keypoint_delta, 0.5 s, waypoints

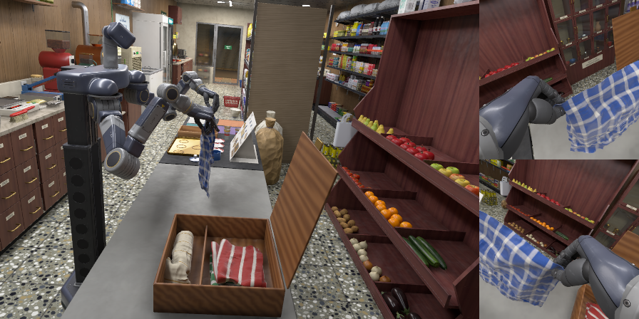R -110 347 1326, 16 91 38, 93 -26 25, 0, tips 15 39 125, 24 48 125, 5 47 125, -12 47 122, -28 89 109. L -115 347 1715, 17 88 -45, -95 26 16, 0, tips 15 -44 124, 24 -51 126, 3 -48 126, -12 -47 122, -28 -49 109. Base. Camera 745, 3 33 94, 100 -8 0

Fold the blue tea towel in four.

R532511496507503492515499493t502521492i496488495m499495498r500501500l500501500 L533511491508502504508501504t502481492i496513494m501507496r500500500l500500500 B500500500
